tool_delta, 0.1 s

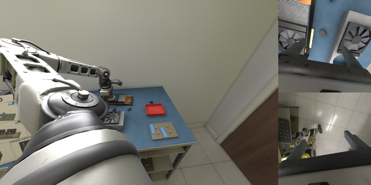R 394 216 -257, 0 100 0, 54 0 -84, 110. L -198 417 476, 1 100 0, 3 0 -100, 106. Base. Head 57 36. Camera 1359, 0 58 81, 100 0 0

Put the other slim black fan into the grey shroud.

R500500500 L485446502501499501500 B500500500 E499500
